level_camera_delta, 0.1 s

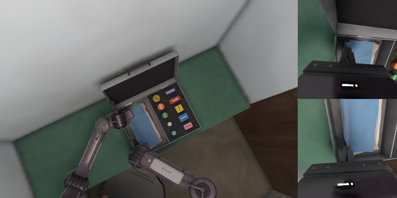R -42 1265 -34, 5 97 22, 89 -14 44, 2. L -127 1265 136, 4 98 21, 89 -14 44, 2. Base. Camera 2110, 0 98 18, 100 0 0

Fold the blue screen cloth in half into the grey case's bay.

R500500500500500500515 L500500500500500500515 B500500500
